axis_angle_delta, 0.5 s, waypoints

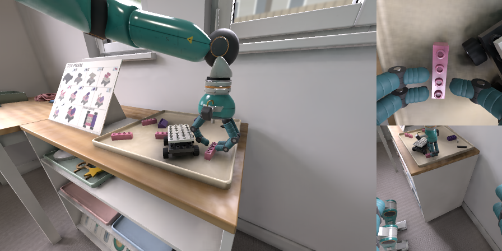R 364 -303 294, 22 82 -52, 97 -23 5, 126, tips 0 -75 146, 12 74 147, -12 74 147. L 452 190 23, 0 0 -100, -15 99 0, 21, tips 0 20 130, 12 -18 131, -12 -18 130. Base. Head 38 22. Camera 172 57 210, 73 57 -37, 62 -79 0

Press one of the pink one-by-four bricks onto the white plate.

right position: 0.0 0.0 0.0
left position: 0.0 0.0 0.0; rotation: -0.38 -0.46 0.81 0.1; gripper: 0.9; thumb: 0.0 -0.6 0.0; index: 0.0 0.7 0.0; middle: 0.0 0.6 0.0
base: 0.0 0.0 0.0
